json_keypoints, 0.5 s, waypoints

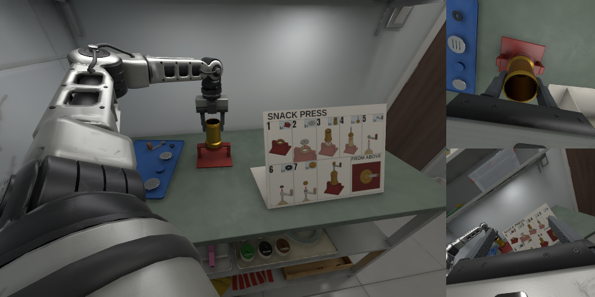R 407 -124 1218, 68 73 -7, 68 -67 -31, 110. L 421 514 932, 0 0 -100, 80 -61 0, 58. Base. Head 50 36. Camera 96 67 1232, 52 62 -59, 76 -64 0
{"right": {"points": [325.3, -211.8, 1226.6, 362.7, -81.1, 1238.0, 451.3, -167.5, 1198.4]}, "left": {"points": [421.1, 513.4, 1051.7, 452.4, 490.0, 931.8, 390.4, 537.1, 931.7]}, "base": [0.0, 0.0, 0.000], "head": [0.871, 0.627]}

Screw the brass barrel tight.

{"right": {"points": [325.3, -211.8, 1226.5, 362.6, -81.1, 1238.0, 451.2, -167.5, 1198.3]}, "left": {"points": [421.2, 513.8, 1051.5, 414.4, 478.9, 931.6, 428.3, 548.3, 931.5]}, "head": [0.868, 0.627]}
